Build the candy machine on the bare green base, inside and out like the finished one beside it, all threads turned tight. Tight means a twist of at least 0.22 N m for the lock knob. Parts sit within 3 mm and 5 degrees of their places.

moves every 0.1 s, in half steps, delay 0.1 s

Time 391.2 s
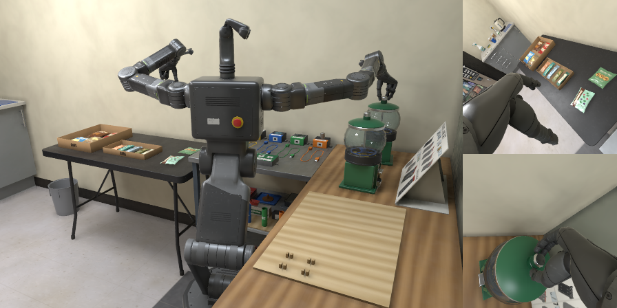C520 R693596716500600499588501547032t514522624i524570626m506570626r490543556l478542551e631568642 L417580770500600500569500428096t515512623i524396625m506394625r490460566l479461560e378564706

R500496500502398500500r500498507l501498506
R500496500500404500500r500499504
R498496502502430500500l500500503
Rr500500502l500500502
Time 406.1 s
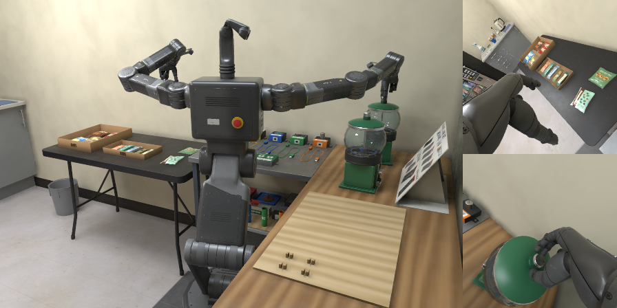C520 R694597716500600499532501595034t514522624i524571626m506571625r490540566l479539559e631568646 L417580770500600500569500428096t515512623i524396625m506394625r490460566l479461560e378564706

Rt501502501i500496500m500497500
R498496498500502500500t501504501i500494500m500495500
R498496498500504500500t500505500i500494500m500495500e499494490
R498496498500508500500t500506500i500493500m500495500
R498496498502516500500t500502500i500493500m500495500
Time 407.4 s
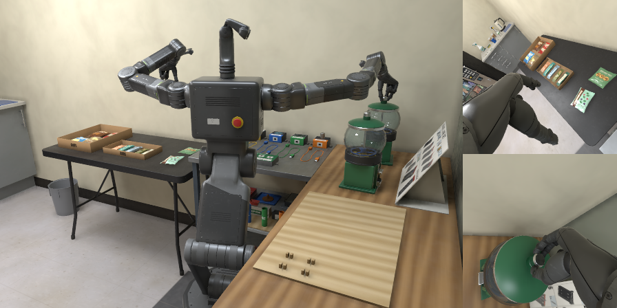C520 R694597716500600499594501535021t514527624i524564626m506564625r490540563l479539556e631568642 L417580770500600500569500428096t515512623i524396625m506394625r490460566l479461560e378564706

R498496500500614498500t504523493i498486496m500490496r500500497l500500498
R496496500500592500500t504524492l500500498
R496496498500552500500t505525492m499490496r500500497l500500498
R496496498500518500500l500501498
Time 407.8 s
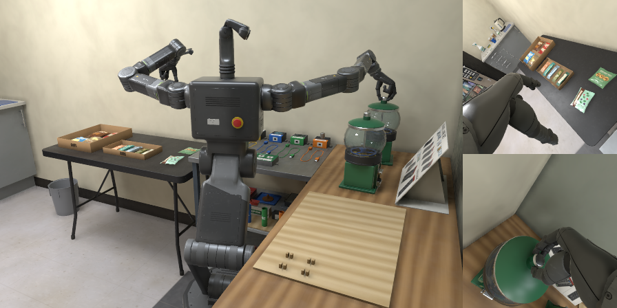C520 R694597716500600499593499464021t513527624i525563626m507564625r491540560l479540554e626563661 L417580770500600500569500428096t515512623i524396625m506394625r490460566l479461560e378564706

Rt506524492i497486495r499501498
Rt506518495i497489496m500492497
Rt505517495l500501499
Rm500493497r500501499
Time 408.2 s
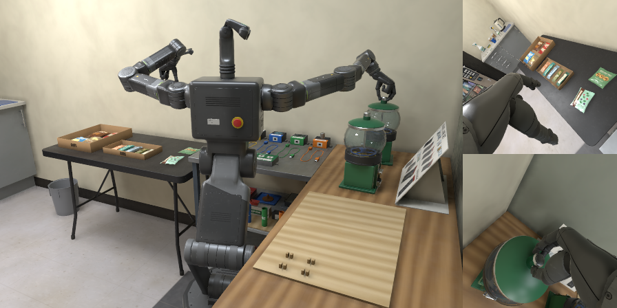C520 R694597716500600499590499457021t514527624i525564626m506563625r490540557l479541552e624563664 L417580770500600500569500428096t515512623i524396625m506394625r490460566l479461560e378564706

R496494500t504518495
R496494502
Rt504519495m499492497r500502499
Rt504521494i498487496m499491496
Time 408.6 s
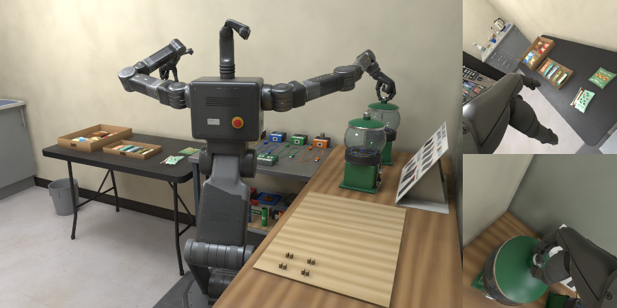C520 R694597716500600499590500457022t514527624i524564626m506564625r490541557l478541551e624563664 L417580770500600500569500428096t515512623i524396625m506394625r490460566l479461560e378564706

Rt505523493i498486496m499490496
Rt505524492i498485495
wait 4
Rt505523493
R496494500502498500500t502511497i499493498m500495498e501490492
R496494500502490500500t500499500i500501500m500501500e509492485
R496494500500472500500
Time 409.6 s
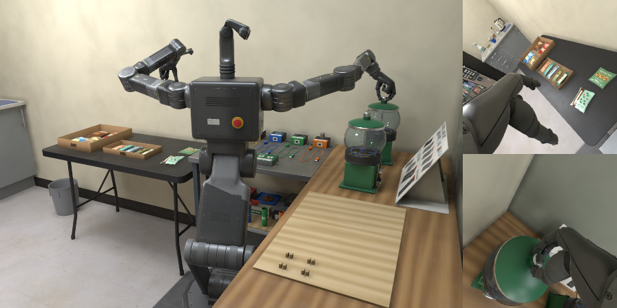C520 R694597716500600499590499457021t514527624i525564626m505564625r490543556l478541551e624563664 L417580770500600500569500428096t515512623i524396625m506394625r490460566l479461560e378564706

R498496500500452500500t500498500i500501500m500501500
R498496500500426502500t500498500i500501500m500502500
R498498498500406502500t500497500i500503500m500503500
R498498498502396500500t500496500i499507499m500506499r500499502l500498502
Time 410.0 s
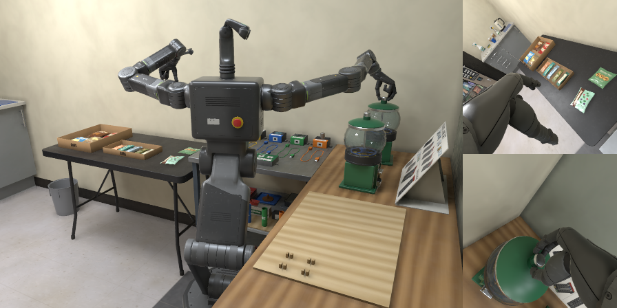C520 R694597716500600499599500486026t514525624i525566626m505567626r490543556l478541551e628564653 L417580770500600500569500428096t515512623i524396625m506394625r490460566l479461560e378564706

R500498496502394500500t501497500i499505499m501505499r500498506l500498505
R500498496500394500500t501499500m501502500r500499504l500499504
R500498498500396500500r500499503l500500503e504500478
R500498500500402500500r500498503
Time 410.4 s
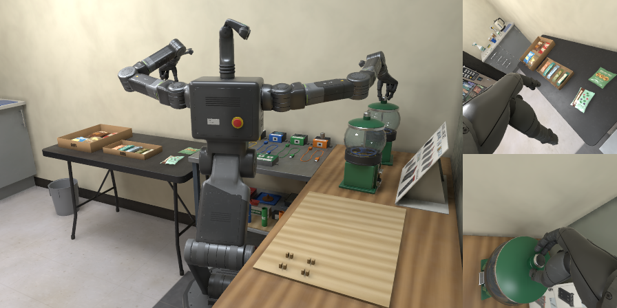C520 R694597716500600499584500554035t515522624i524572625m506572625r490541560l478539555e632568640 L417580770500600500569500428096t515512623i524396625m506394625r490460566l479461560e378564706

R500496500502404500500r500498504l500500502
R498498500502428500500
R496498500502462500500i500499500
R496498498r500501501l501500502
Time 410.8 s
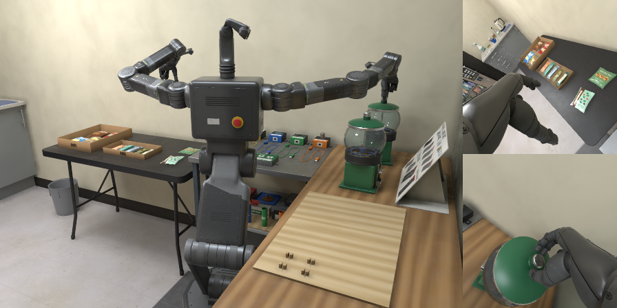C520 R694597716500600500538500593034t515522624i524572625m506571625r490539564l478540557e631567644 L417580770500600500569500428096t515512623i524396625m506394625r490460566l479461560e378564706

Rr500501502l501499503
Rl500500502
Rl500500501
hold
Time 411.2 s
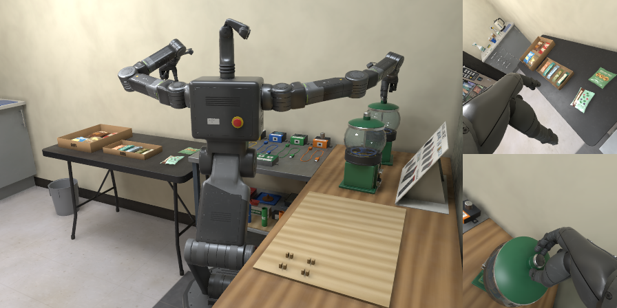C520 R694597716500600500533500595034t515522624i524571625m506571625r490540566l479539559e631567645 L417580770500600500569500428096t515512623i524396625m506394625r490460566l479461560e378564706

R500498498
hold
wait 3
Rt500505500i500495500m500495500
R498496498498502500500
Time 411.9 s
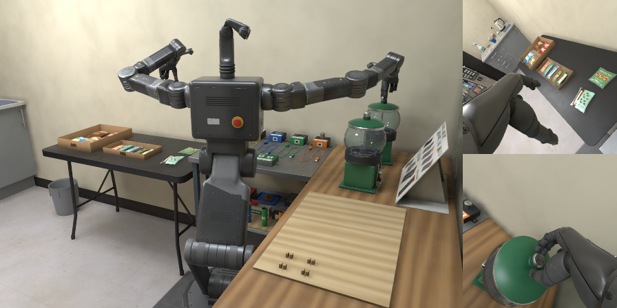C520 R694597716500600500533500594034t515522624i524571625m506571625r490540566l479539560e631567645 L417580770500600500569500428096t515512623i524396625m506394625r490460566l479461560e378564706

R498496498498504500500t500505500i500495500m500495500
R498496498500508500500t500499500i500495500m500495500
R498498500502518500500t500499500i500495500m500495500
R498498498500530500500t500502500i500499500m500499500
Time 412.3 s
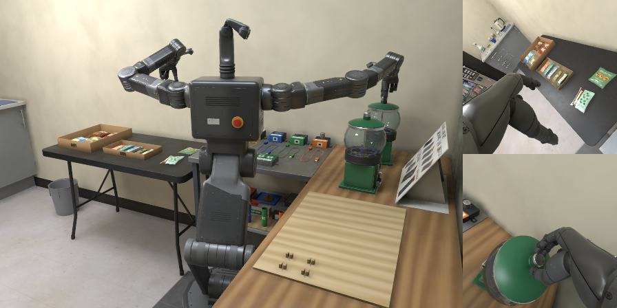C520 R694597716500600499535501594025t515525625i524566626m506566626r490540566l479539560e631566644 L417580770500600500569500428096t515512623i524396625m506394625r490460566l479461560e378564706

R498498496500552500500t501512497i499497499m500497498r500500499l500500499
R498496496500576498500t502521494i499494497m500494496r500500497l500500497
R496496498500592498500t503525492i498489496m500490495l501500497
R498496498500602500500t503523493i498488496r500500497
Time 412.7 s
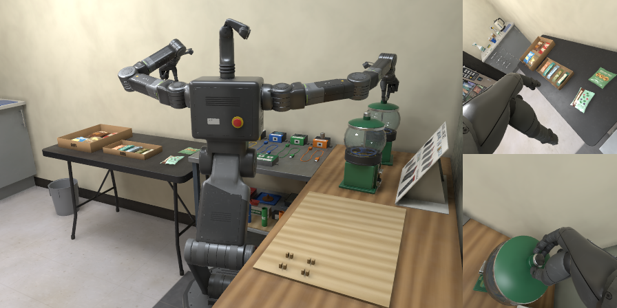C520 R694597716500600499564501577022t514527624i524565626m506564625r490540565l478539558e632568639 L417580770500600500569500428096t515512623i524396625m506394625r490460566l479461560e378564706

R498496500500610500500r500500497l501501498
R498496500500618500500l501500498e482476566
R498494500500618498500r500500497l500500498
R498494498500614498500t504522493r500500497l500500498
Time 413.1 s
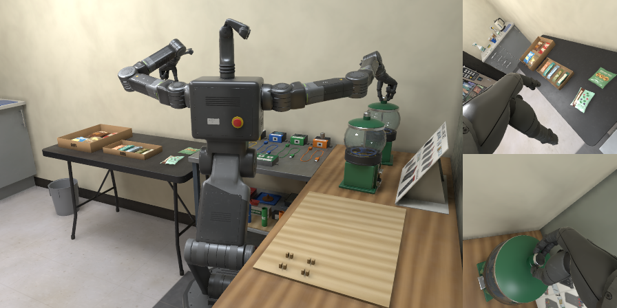C520 R694597716499600499599501516021t514528624i524564625m507564625r490540562l479540555e631566645 L417580770500600500569500428096t515512623i524396625m506394625r490460566l479461560e378564706

R498494498500590498500
R496494498500552498500r500501497l500501498
hold
R498494496
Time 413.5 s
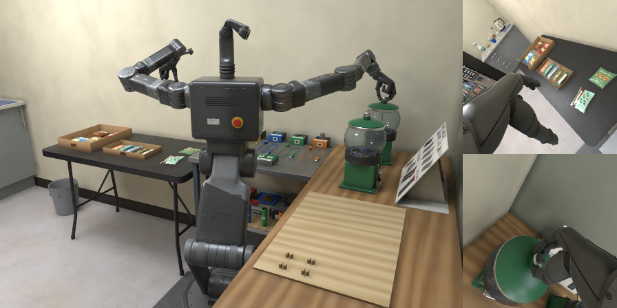C520 R694597716500600499590499457021t513528624i524564625m507564625r491540559l479540553e625563663 L417580771500600500569500428096t515512623i524396625m506394625r490460566l479461560e378564706

Rt506522493m499490496r499501499l500501499
hold
hold
Rr500501499
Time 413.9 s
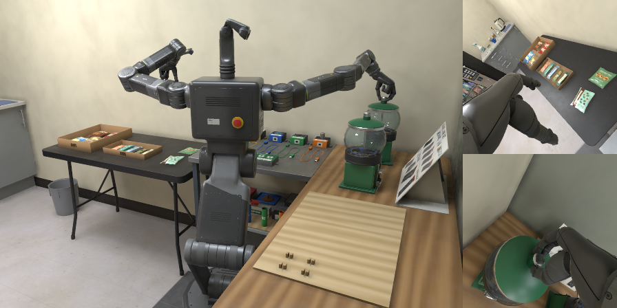C520 R694597716500600499590499456021t515528624i524564625m506563625r490541557l478541552e624562663 L417580770500600500569500428096t515512623i524396625m506394625r490460566l479461560e378564706

hold
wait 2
R498494498500498500500t502513496i499493498m500495498
R498494498500492500500t500501500i500499500m500499500
R498494498500472500500t500499500i500501500m500501500
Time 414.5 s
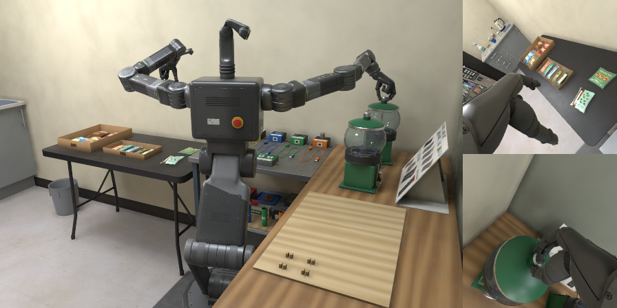C520 R694597716500600499590499457021t515527624i525564625m506563625r490542556l478542551e624562663 L417580770500600500569500428096t515512623i524396625m506394625r490460566l479461560e378564706

R498496498500452500500t500499500i500502500m500502500
R500498498500424502500t500499500i500502500m500502500e530510415
R500498498500406502500t500498500i500503500m500502500
R500498498502394502500t500496500i500504500m500505500r500498502l500499502
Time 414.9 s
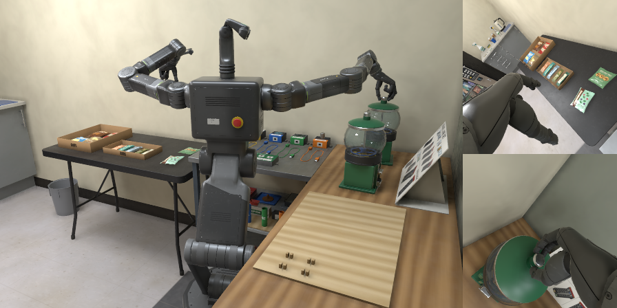C520 R694597716500600499600500493026t515525625i525567625m506566625r490542556l478542551e628564653 L417580770500600500569500428096t515512623i524396625m506394625r490460566l479461560e378564706

R498498498502392500500i499504500r500498506l500499503
R498498498502394500500t500498500l500499503
R498498500500396500500l501497504
R500498500500400500500r500500502l501498503
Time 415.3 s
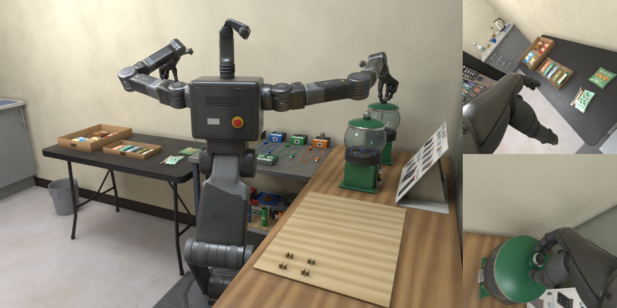C520 R694597716500600499580501560034t515522624i524571625m506571625r490540562l478540554e632567639 L417580770500600500569500428096t515512623i524396625m506394625r490460566l479461560e378564706

R498498502502402500500t500501500r500500502l501499503
R498498500502428500500r500500502
R496498500502460500500m501500500r500500502l500500502
Rr500500502
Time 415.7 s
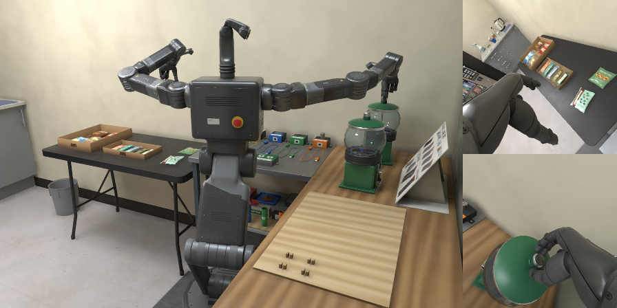C520 R694597716500600500535500594034t515522624i524571625m506571625r490540564l479539558e631568644 L417580770500600500569500428096t515512623i524396625m506394625r490460566l479461560e378564706

hold
Rr500500501l500501501
hold
Rt500501500i500499500
Rt500505500i500495500m500495500
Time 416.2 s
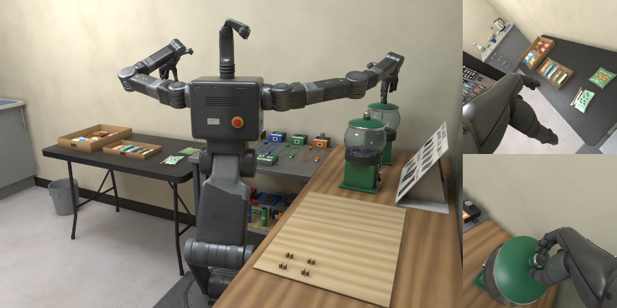C520 R694597716500600500533500595033t515522624i524571625m507571625r490540566l479539560e631567645 L417580770500600500569500428096t515512623i524396625m506394625r490460566l479461560e378564706

R500498498500502500500t500505500
R500496498500504500500t500505500i500495500m500495500
R498496498500506500500t500499500i500495500m500495500
R498496500500512498500i500497500m500495500e503496486
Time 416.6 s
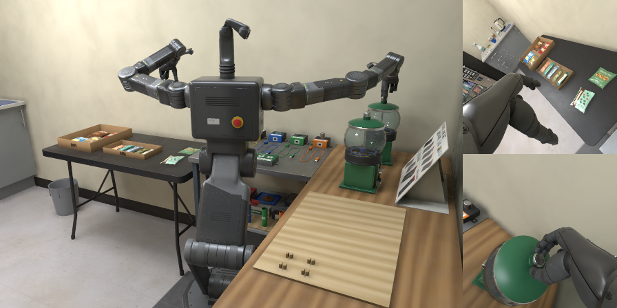C520 R694597716500600500534500594025t515526625i524566626m507566625r490540566l479539560e631567645 L417580770500600500569500428096t515512623i524396625m506394625r490460566l479461560e378564706

R498498500500524498500t500503499i500499499m500499499
R498498498500544500500t501514497i499496499m499497498r500500499l500500499
R496496496500566500500t502523494i499493498m499494497r500500497l501500497
R496496498500586500500t504526492i498490497m499490496
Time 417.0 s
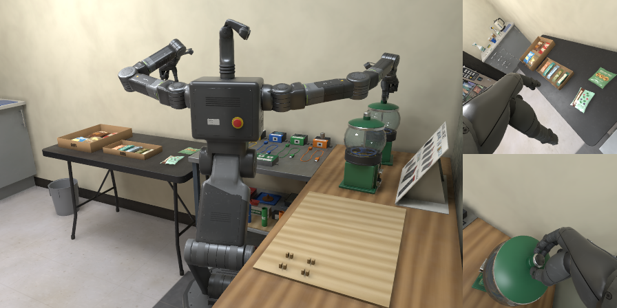C520 R694597716500600499553501585023t514526624i524565625m506565625r490540565l478539559e631567641 L417580770500600500569500428096t515512623i524396625m506394625r490460566l479461560e378564706

R498496500500598500500t504523493i498488497r500500497
R498496500500606500500t504523493i498487496m500489496r500500497l501500498
R496496500500616500500l500500498e489478559
R496496500500618498500r500500497l500500498
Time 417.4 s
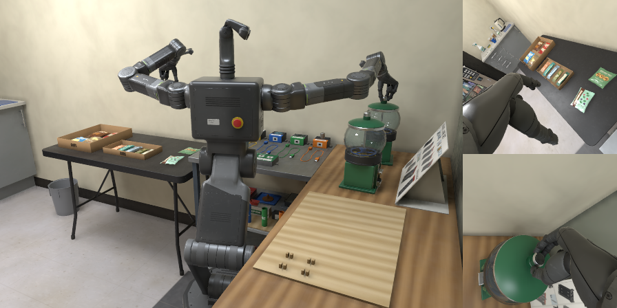C520 R694597715500600499594501534021t514528624i524565626m506564625r490540562l479539556e631567640 L417580770500600500569500428096t515512623i524396625m506394625r490460566l479461560e378564706

R496496500500616498500i498488496r500500497l500500498
R496496500500606498500
R496496500500568500500t505524492r500501498l500501498
R496496498500530500500
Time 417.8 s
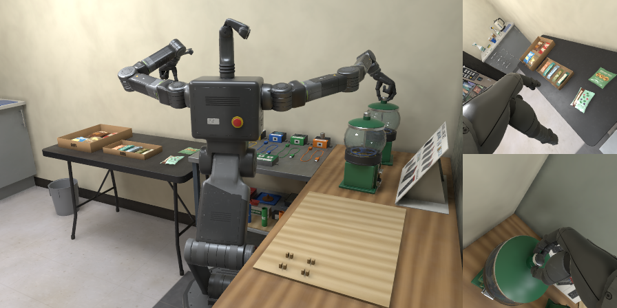C520 R694597716501600500593499462021t514527624i524564625m506564625r490540559l479539554e627563658 L417580770500600500569500428096t515512623i524396625m506394625r490460566l479461560e378564706

hold
R498496498r499501499l500501499
hold
hold
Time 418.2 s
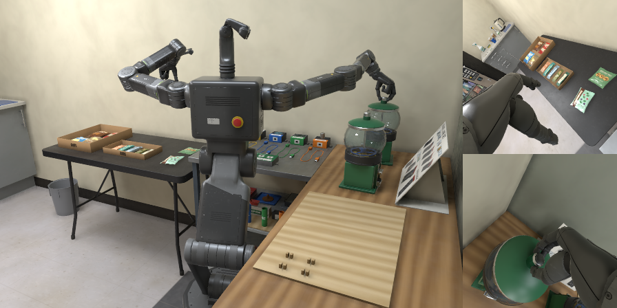C520 R694597716500600500590499456021t514528624i524564625m506564625r490541557l478541552e625563663 L417580770500600500569500428096t515512623i524396625m506394625r490460566l479461560e378564706

Rr500501499l500501499
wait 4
R498496500500498500500t503516496i499492498m500493497r500501500
R498496500500490500500t501504499i500498499m500498499r500501500
R498496500500472500500t500499500i500501500m500501500r500499500e515498462
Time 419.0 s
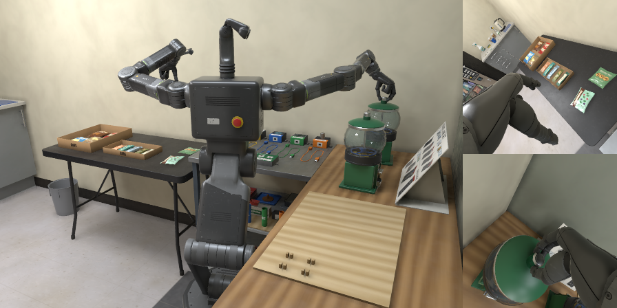C520 R694597716500600499590499457022t514527624i524565625m506564625r490542556l478542551e625563663 L417580770500600500569500428096t515512623i524396625m506394625r490460566l479461560e378564706

R500496500500452502500t500499500i500501500m500501500r500499500
R500496498500426502500t500498500i500502500m500502500
R498496498500406502500t500498500i500502500m500502500
R498498496502394500500t500495500i500505500m500506500r500499502l500499501
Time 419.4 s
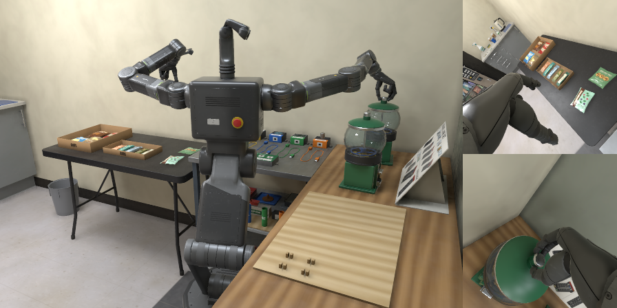C520 R694597716500600499599500485026t514525625i524567626m506566626r490542556l478542551e628563653 L417580770500600500569500428096t515512623i524396625m506394625r490460566l479461560e378564706

R498498498502392500500t500497500r500498503l501497503
R500498498500394500500m500503500r500499506l500499504
R500498500500398502500t501500500i499501500l500499503e500502478
R500498500500402502500r500500503l500500502
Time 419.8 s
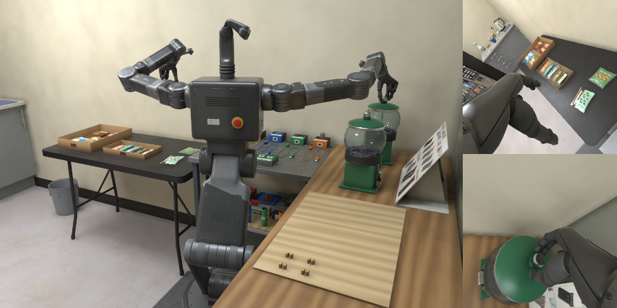C520 R694597716500600499584500555034t514522625i524571626m506572626r490540560l478540554e632568639 L417580770500600500569500428096t515512623i524396625m506394625r490460566l479461560e378564706

R500496500502404500500r500500502l501499504
R498498500502428498500r500500502l501499504
R496498500502462498500r500500502
R496496498500488500500r500500502
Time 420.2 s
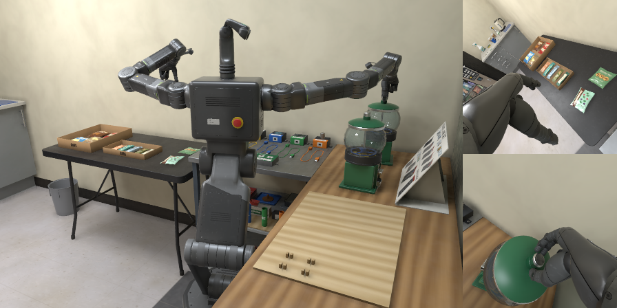C520 R694597716500600500538500593034t515522625i523571626m506572626r490540564l479539558e631567643 L417580770500600500569500428096t515512623i524396625m506394625r490460566l479461560e378564706

Rr500500502l500500501
hold
R498498498
Rt500502500i500498500m500498500
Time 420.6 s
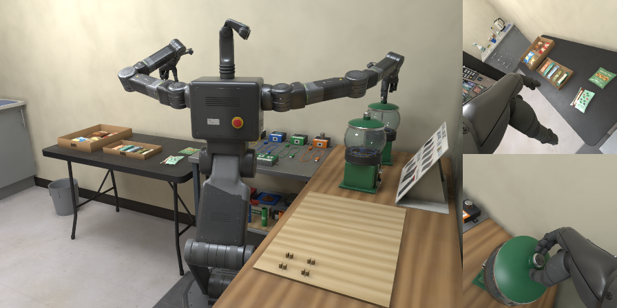C520 R694597716500600500533500594034t515522625i523571626m506572626r490540566l479539560e631566645 L417580770500600500569500428096t515512623i524396625m506394625r490460566l479461560e378564706

Rt500506500i500494500m500494500
R498496498500502500500
R498496498500504500500t500505500i500494500m500494500
R498496498500506500500t500500499i500494500m500494500
R498498500500514498500t500503499i500498499m500498499
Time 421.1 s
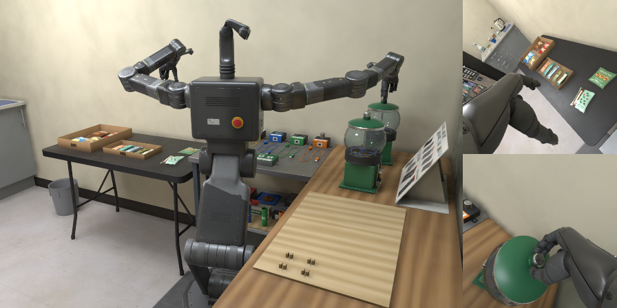C520 R694597716500600500534500594025t515526625i524566626m506566626r490540566l479539560e631566644 L417580770500600500569500428096t515512623i524396625m506394625r490460566l479461560e378564706

R498498498500528500500t501512497i499495498m500496498r500500498l500500498
R498498496500550500500t502522494i499492497m499493496r500500497l501500497
R498496496500572500500t503525492i498489497m499490496
R498496498500588498500r500500497l501501497
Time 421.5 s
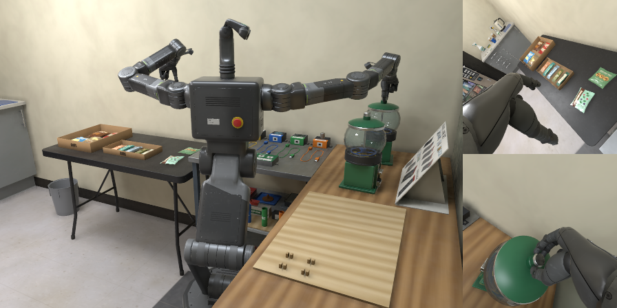C520 R694597716500600499551501586022t514527624i524565625m506564625r490540564l479539558e631567640 L417580770500600500569500428096t515512623i524396625m506394625r490460566l479461560e378564706

R498496498500600500500t503522493i498488496r500500497
R498496498500608500500l500500498e493482533
R498496498500616500500r500500497l500500498
R498496498500618498500
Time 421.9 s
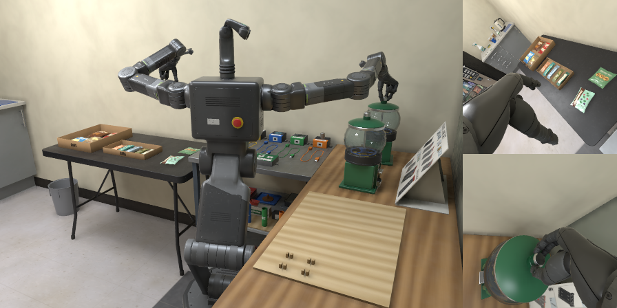C520 R694597716499600499592501538021t515528624i524565625m506564625r490540561l479540555e631567641 L417580770500600500569500428096t515512623i524396625m506394625r490460566l479461560e378564706

R496496498500616498500r500501497l500501498
R496494498500598498500
R496496498500558498500
Rr499501498l500501498
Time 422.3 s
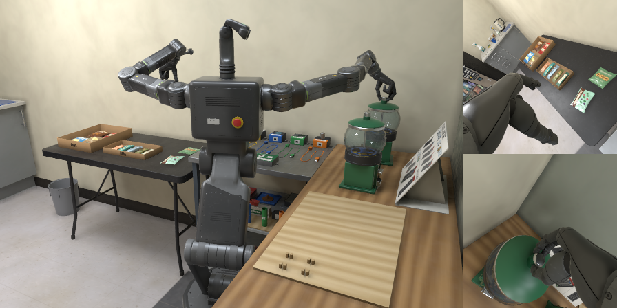C520 R694597716500600500594500465021t514528624i524565625m506564625r490541558l479540553e626563660 L417580770500600500569500428096t515512623i524396625m506394625r490460566l479461560e378564706

hold
hold
Rt504522493r500502499
hold
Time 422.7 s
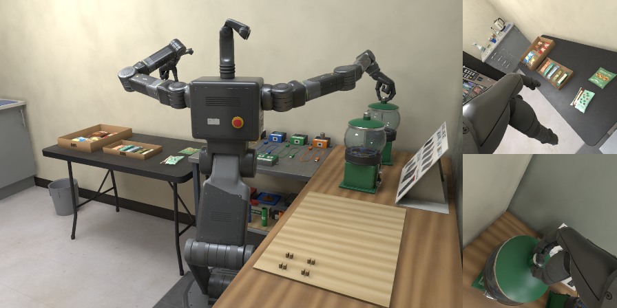C520 R694597716500600499590499456021t515528624i524565625m506564625r490541556l478541551e624562663 L417580770500600500569500428096t515512623i524396625m506394625r490460566l479461560e378564706

hold
hold
hold
R498494496500496500500t502511497i499494498m500495498
R498494496500490500500t499500500i500499500m500499500
